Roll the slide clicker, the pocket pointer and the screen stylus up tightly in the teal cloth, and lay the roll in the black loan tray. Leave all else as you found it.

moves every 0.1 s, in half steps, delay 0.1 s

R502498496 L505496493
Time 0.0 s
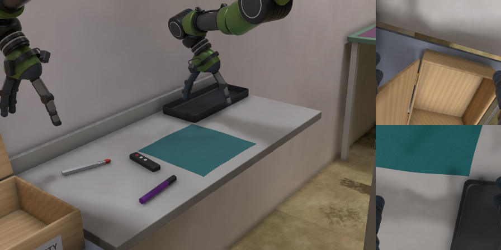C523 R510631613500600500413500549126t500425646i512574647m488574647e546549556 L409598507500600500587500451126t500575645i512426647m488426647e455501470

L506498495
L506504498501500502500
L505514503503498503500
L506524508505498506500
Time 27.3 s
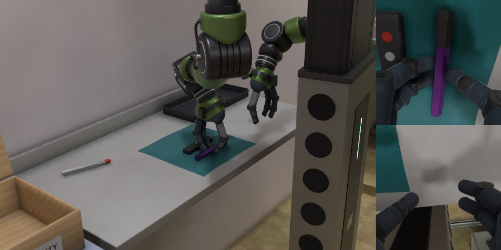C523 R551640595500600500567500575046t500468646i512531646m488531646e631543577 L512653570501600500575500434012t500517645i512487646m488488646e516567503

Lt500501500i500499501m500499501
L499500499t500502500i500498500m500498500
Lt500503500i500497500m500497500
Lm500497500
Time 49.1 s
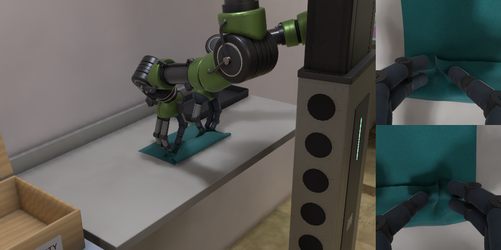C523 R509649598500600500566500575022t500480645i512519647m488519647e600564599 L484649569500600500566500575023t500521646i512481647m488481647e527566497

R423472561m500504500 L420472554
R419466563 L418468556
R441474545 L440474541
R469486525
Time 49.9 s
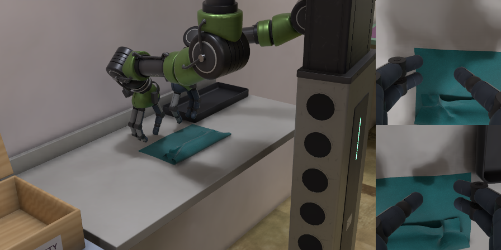C523 R493645611500600500566500575036t500473645i512526647m488526647e585567600 L467645580501600500566500575036t500527646i512474647m488474647e515567509

R496524504 L494524505
R488546508 L490548509501498501500
R490554509 L491554508
R494542505 L496542504
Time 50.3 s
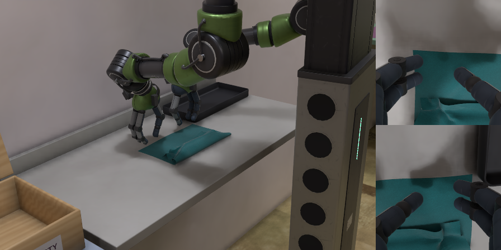C523 R493648612500600500566500575036t500473645i512526647m488526647e583567600 L466648581500600500566500575036t500527646i512474647m488474647e514567511

R501524501 L500524500
R501510499501500501500
L503506497
hold
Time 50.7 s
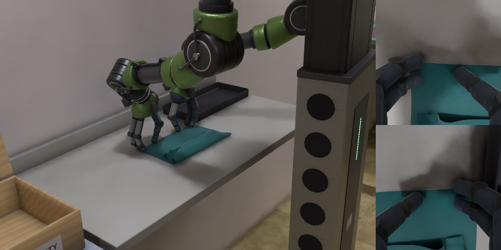C523 R492653613500600500566500575035t500473645i512526647m488525646e580567601 L465653582500600500565500576036t500527646i512474647m488474646e512567512

hold
hold
Rt500503500i500496500m500497500 L503504497t500496500i500504500m500504500
Rt500504500i500495500m500496500 Lt500495500i500505500
Rm500496500 Li500505500m500504500
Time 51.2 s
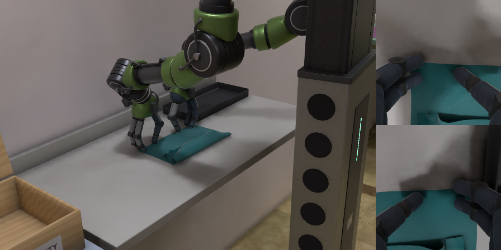C523 R492653613500600500566500575035t500474645i512526647m488525646e580567601 L465653582500600500565500576035t500527645i512475647m488475646e512567512

Rt500504500i500495500m500496500 Lt500498500i500505500m500504500
Rt500505500i500495500m500496500 Lt500500499i500505500m500504500
Rt500499500i500495500 Li500505500m500504500
Rt500499500i500495500m500496501 Li500505500m500504500
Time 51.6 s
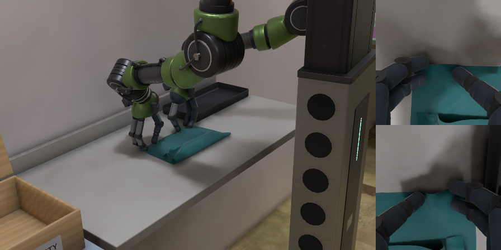C523 R491653613499600500566500575028t500475645i512520647m488520646e580567601 L466653582500600501565499576028t500525645i512481647m488480646e512567512

Ri500495500m500496501 Lt500501500i500505500m500504500
Ri500495500m500496500 Li500505500
Ri500495500m500496500 Li500505500m500504501
Ri500495500m500496500 Lt500501501i500505501
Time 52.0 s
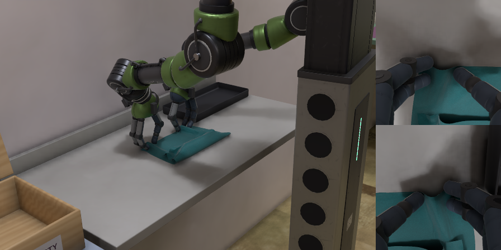C523 R492653613499600500566500575023t500474645i512514646m488516646e580567601 L465653582500600500565500576024t500526645i512486646m488484646e512567512

Ri500495500 Li500505500m500504500
Ri500495500m500496500 Li500505500m500504500
Ri500495500 Li500506500m500504500
Ri500495500m500497500 Li500505500m500504500
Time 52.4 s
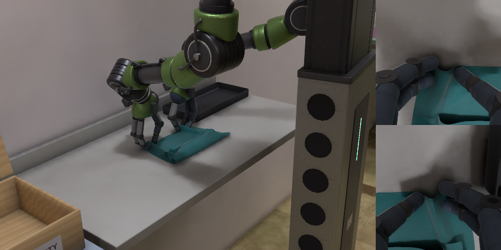C523 R492653613499600500566500575018t500475645i512509646m488511646e580567601 L465653582500600500565500576019t500527645i512492647m488489646e512567512

Ri500495500m500497500 Li500505500m500504500
Ri500495500m500497500 Li500505500m500504500
Ri500496500m500497500 Lm500504500
Rm500497500 Lm500504500
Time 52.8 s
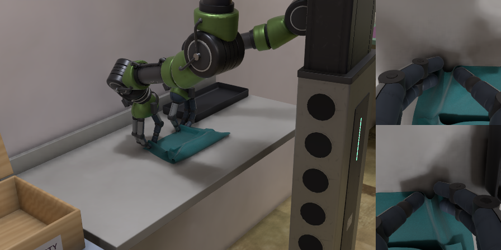C523 R492653613499600500566501575013t500475645i512503646m488508646e580567601 L465653582500600501565500576014t500527645i512498647m488494646e512567512

Rm500497500 Lm500504500
Rm500497500 Lt500499500m500502500
Rm500497501 Lt500492498i500505497m500504498
Rm500497501 Lt500485495i500511494m500508495
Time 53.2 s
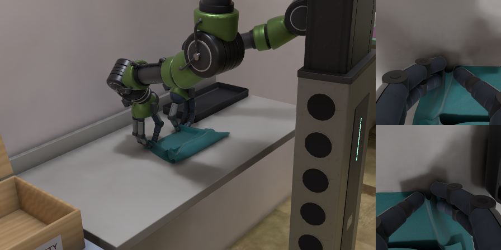C523 R492653613499600500566501575011t500475645i512500646m488505646e580567601 L465653582500600501565500576011t500527645i512500647m488498646e512567512

Rm500501500 Lt500480493i500514492m500512493
Rt500508498i500494498m500497498 L501502499i500509495
Rt500515495i500489494m500492495 Lm500507497
Rt500520493i500487493m500488494
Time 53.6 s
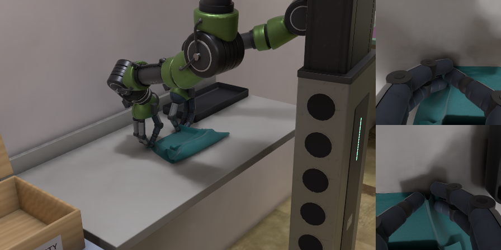C523 R492653613499600500566501575008t500475645i512499646m488501645e580567601 L466654582500600500565500576000t500516642i512507643m488504642e512567512

hold
Lm500507497
Rm500494498
hold
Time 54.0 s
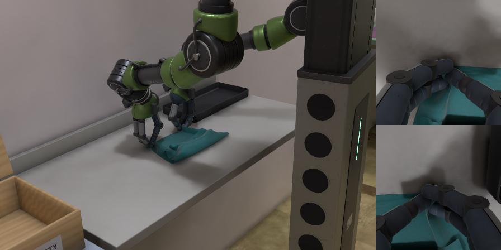C523 R492654613499600500566500575000t500483642i512491642m488495642e580567601 L466654582500600500565500576000t500517642i512508643m488505643e512567512

Rt500512496 Lt500488496
hold
R509488498 L505488493
R516468494m500494497 L509468486
R523448487t500513495 L515448478
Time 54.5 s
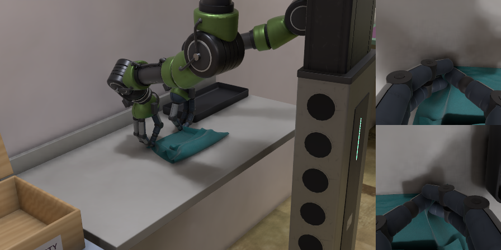C523 R492653613500600500566500575000t500483643i512491642m488494643e580567601 L466653581500600500565500576000t500517643i512507643m488505643e512567512

R532436482 L522440474
R539436475 L531440469
R544440471 L536444468
R547448465501500501500 L540450464500500503500
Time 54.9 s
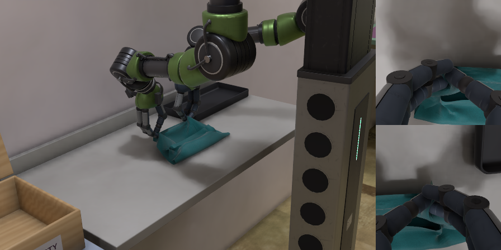C523 R496643609499600500566500575000t500483643i512491642m488494643e588566599 L470644578500600501565500576000t500517643i512508643m488505643e518567507

R551456461503500503500 L544458460501500504500m500507496
R557466459507500505500 L549468456504500507500
R562476455510500508500 L553478452508500509500
R563488453511500512500 L556488452511500512500
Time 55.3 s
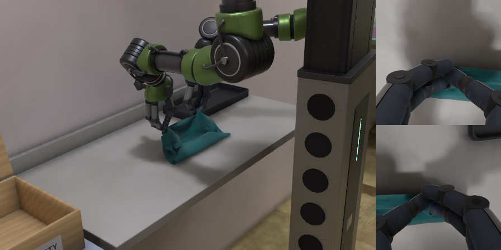C523 R504636603497600502566500575000t500483643i512491642m488494643e599564597 L477637572497600502565500576000t500517643i512508643m488505643e526566499

R563500451512500513500 L558498450512500513500
R563512453513500515500m500493496 L556510452512500516500
R560524453513500515500 L553522454513500518500
R553538460516500518500 L547536460515500519500
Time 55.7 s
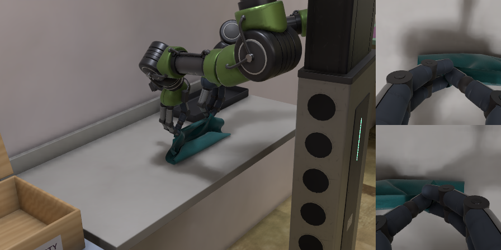C523 R514637595490599510566500575000t500484643i512491642m488494643e613559602 L486637564490599509565500576000t500517643i512508643m488505643e537562487

R545552467517500519500 L539548465517500522500
R532562476516498521500 L527558473517500519500
R518568487513498518500 L512564484513500518500
R507558493508498512500 L502556493509500513500
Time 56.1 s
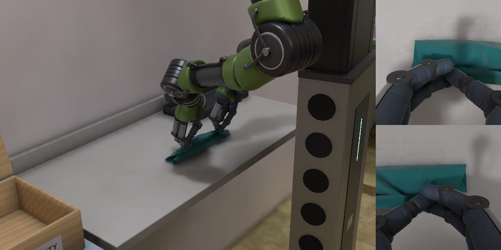C523 R520645590479596519566500575000t500484643i512491642m488494643e618555616 L493645559479596518566500576000t500517643i512508643m488505643e544556477

R501536499 L497536497
R503516500t500511496i500498499m500496498 L496516498503500503500t500489496i500503497m500505497
R506512503t500505499i500510502m500507501 Lt500495499i500492501m500494500
R507512505501500499500t500498502i500522504m500518503 L496510496t500502502i500482503m500481503
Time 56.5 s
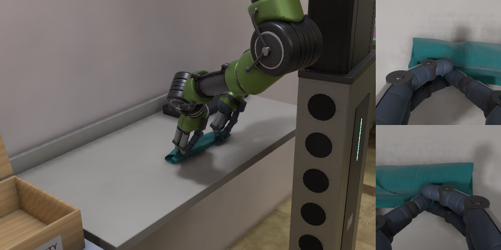C523 R520650589474594521566501575000t500484643i512491642m488495643e615556620 L493650559475594522566500576000t500516642i512507642m488504643e543556476

R507512507t500495503i500526505m500522504 L493508495t500504503i500477504m500478503
R505508509t500493504m500519503 L492504497t500507504i500480503m500482503
R507510510t500492504m500511501 L494502497t500507503m500491501
R508510509t500492504i500504500m500504500 L496504496t500506503
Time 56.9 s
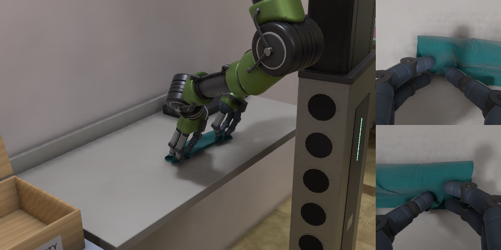C523 R521650590474594521566501575013t500485643i512515646m488515647e616556621 L492651558475594522565500576014t500517644i512486646m488484646e544556477

R508512509t500491504 L496504496t500506502i500498500
R505512509 L494504497t500506502
Rt500492503
Rt500492503
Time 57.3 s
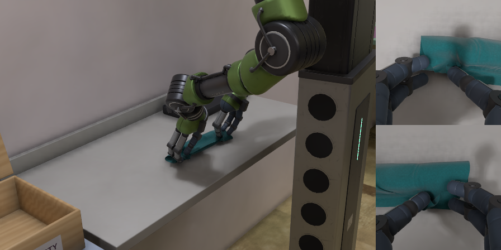C523 R522650590474594521566502575020t500481645i512519647m488519647e617555620 L491651557475594522565500576022t500520646i512481646m488481647e545556478

R503514506
hold
hold
hold
Rt500493502
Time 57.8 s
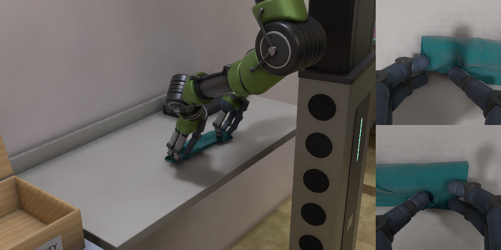C523 R522649591473594521566502575021t500480646i512519647m488519647e617555620 L491651557475594522565500576022t500520646i512481646m488481647e546556478

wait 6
Rt500493503
hold
hold
L499504501
hold
Rt500493502
Lt500504501
hold
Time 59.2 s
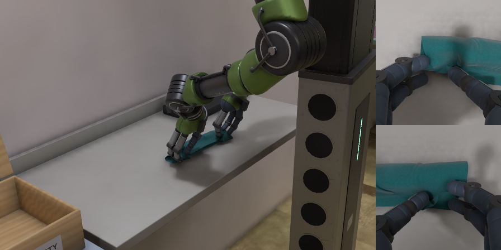C523 R522649591473594521566502575022t500480646i512519647m488519647e618555620 L491651557475594522565500576022t500520646i512481646m488481647e546556478

hold
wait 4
R501492510496502487500 L494484503493500493500
R501474518490500480500 L487468504487500485500
R489476529484500477500 L475468512481500479500
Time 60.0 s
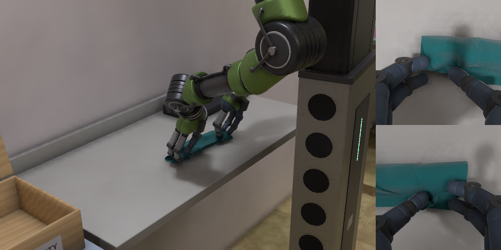C523 R522649591475595521566501575024t500478646i512519647m488519647e618555619 L491650557476595521565500576023t500521646i512481646m488481647e546556478

R479486533481498479500t500501500 L471484516481500479500t500499499
R483506523482498484500t500505498 L478504512484500482500t500497499
R492518510486500488500t500506498 L491516502488500487500t500497499
R503520497492500491500 L503516494491500490500
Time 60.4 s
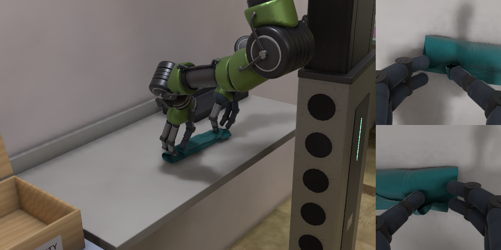C523 R521647596487599511566500575026t500475647i512519647m488519647e618557603 L488647559487598511566500576024t500522646i512481646m488481647e542560485

R508514490496500493500 L510512491493500493500
R513510488497500494500 L515508489
R513508485496500496500 L517506490496500496500
R516510482495500494500 L520510487495500494500
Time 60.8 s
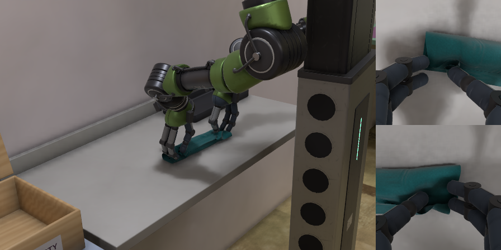C523 R521650595491599508566500575022t500479646i512519647m488519647e615558602 L488649558492599507566500576023t500521645i512481646m488481647e540561486

R519512480493500493500 L522512483493500493500
R521514478492500491500 L522516480492500491500
R524512481492500491500 L521516478492500491500
R526510481493500493500 L524514476493500493500
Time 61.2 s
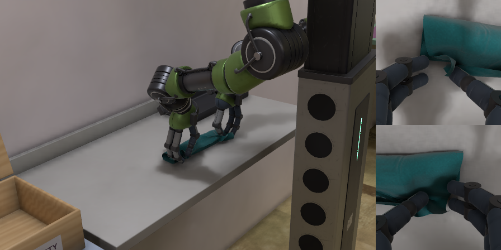C523 R524652592496600504566500575022t500479646i512519647m488519647e616558603 L492651555496600503566500575022t500521645i512481646m488481647e540560486

R531506483495500494500 L524508476495500494500
R523502487 L518504481
R515500492
hold
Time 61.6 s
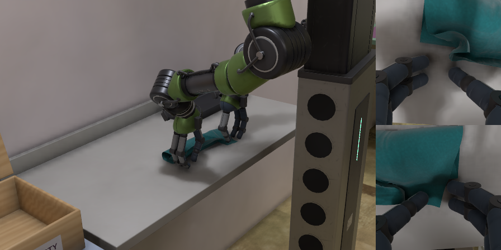C523 R529653589499600501566500575022t500479646i512519647m488519647e617557605 L496653551499600500566501575022t500521645i512481646m488481647e541560485

hold
hold
hold
L501500499
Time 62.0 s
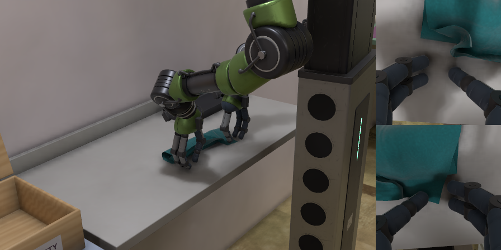C523 R530653588499600500566500575022t500479646i512519647m488519647e618557605 L496653551499600500566501575022t500521645i512481646m488481647e542560485

hold
R497502500
hold
hold
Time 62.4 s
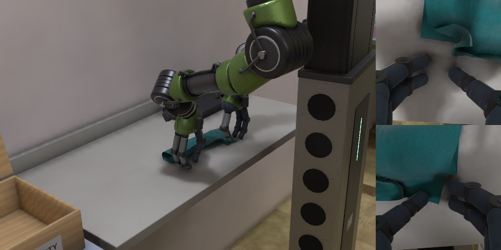C523 R530653588500600500566500575022t500479646i512519647m488519647e617557605 L497653551499600500566501575022t500521645i512481646m488481647e542560484

R500500500
hold
hold
L500474503t500499500m500501500
L495450507t500494498i500504499m500504499
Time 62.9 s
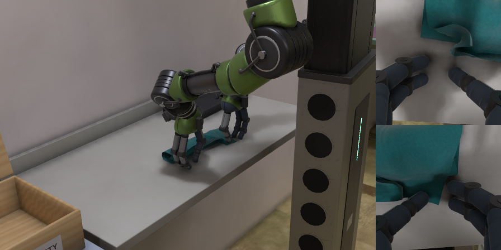C523 R529653588499600500566500575022t500480646i512519647m488519647e617557605 L497653551499600500566501575022t500521645i512481646m488481647e542560484

L479442522t500497500i500503500m500503500
L457452536t500496499i500503499m500503499
L436474555t500490496i500508497m500508497
L428494560t500499500i500501500m500501500
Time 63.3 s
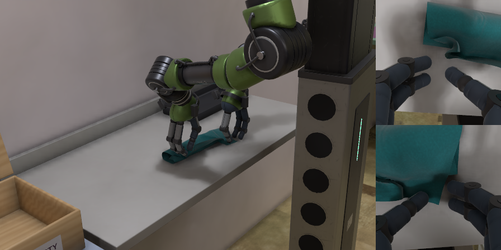C523 R530653588499600500566500575022t500480646i512519647m488519647e617557605 L492644555499600500566500575014t500516644i512484646m488485646e541560485

L442518550t500495498i500505499m500505499
L466534528t500503502i500498501m500498501
L494536505t500495499i500504499m500504499
L515526487t500502501i500499501m500499501
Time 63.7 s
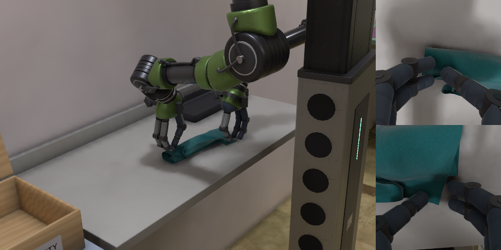C523 R529653589500600500566500575022t500480646i512519647m488519647e617557605 L484647562500600500566501575007t500512644i512488645m488488645e533564493

L525518477t500496498i500504499m500504499
L530512473t500505503i500497502m500496502
L531512475t500505502
L529512476
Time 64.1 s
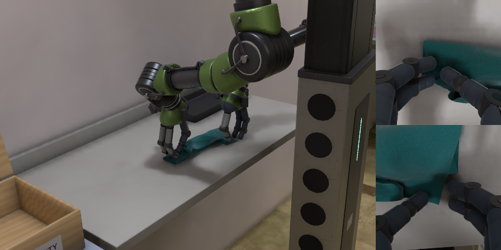C523 R530653588499600500566500575022t500480646i512519647m488519647e617557605 L487650559500600500566501575007t500512644i512488646m488488646e534563492

L529512476
L531512475
L531508475
L530506473
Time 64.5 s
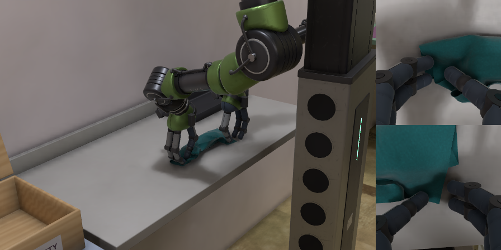C523 R529653588500600500566500575022t500480646i512519647m488519647e617557605 L492652555499600500566501575013t500516645i512486647m488486647e538562488

L530502473
R500494500500496500500t500496500i500504500m500504500 L527496473500504500500t500504501i500495500m500496500
R501470504500474500500t500488500i500513500m500513500 L514470482500528500500t500515501i500487500m500487500
R499444511500448500500t500480500i500520500m500520500 L500444492500554500500t500526500i500479500m500480500
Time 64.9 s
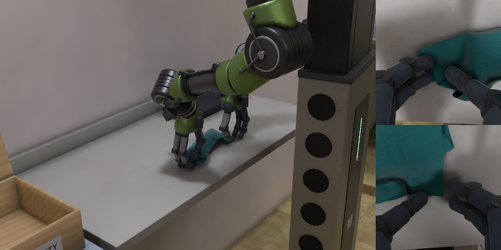C523 R529653588499600500565500576026t500477646i512521647m488521647e617557605 L497652550499600500567501574017t500518646i512483647m488483647e542560484

R492438518500426500500i500517500m500517500 L486438505500576500500t500523499i500479500m500479500
R482448522500414500500 L478448515500586500500t500512499
R473464524499410499500 L471466521499590499500
R469476525499408499500 L468476527499592499500
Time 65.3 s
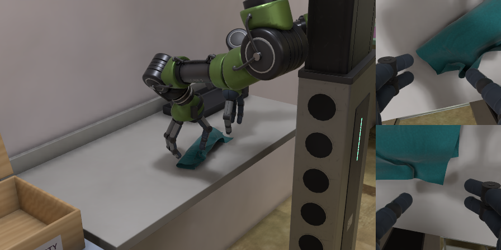C523 R528643591499600501528500596062t500460646i512539647m488539647e615558599 L495643551499600501592501540062t500542645i512462647m488462647e540561486

R466490522499408499500 L469490531501592499500
R467500517499408501500 L470500533506592500500
R465508512497408503500 L473510533514590506500
R468512510497414503500 L477512529518582511500
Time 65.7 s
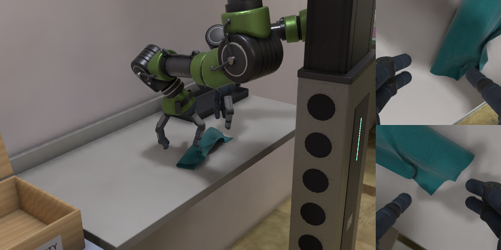C523 R522642595498600499475500597063t500459646i512540647m488540647e603563598 L490642556499600503599501487064t500542645i512461647m488461647e530565493

R477508505497438503500 L485510519517558509500
hold
R497500500500488500500
R501500499
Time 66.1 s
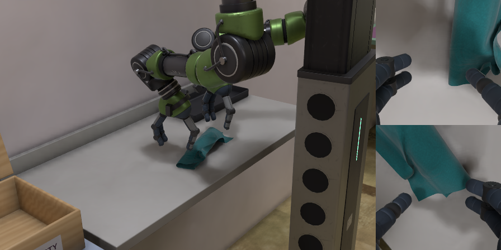C523 R518643596497600497445501583063t500459646i512540647m488540647e593565600 L487643560497599512590508457064t500542645i512461647m488461647e526566496

hold
hold
hold
R487510506500472500500 L516504488494484497500
R474520513500446500500 L534510478490468492500
